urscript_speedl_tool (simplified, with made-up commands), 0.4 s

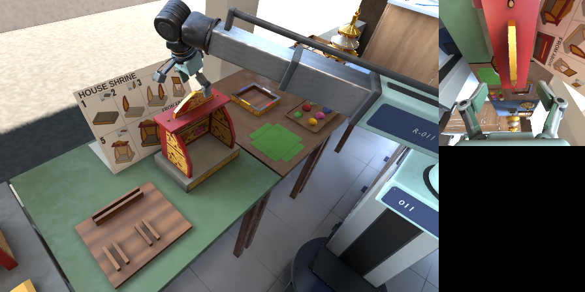R -30 462 703, 24 94 25, -71 0 70, 90. Base. Camera 772, 6 71 70, 100 -9 0

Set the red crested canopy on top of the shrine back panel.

speedl(in_tool([-0.030, -0.143, -0.079, 0.00, 0.00, 0.00]), a=5)
rq_move(0)
set_base([0.000, 0.000, 0.000])
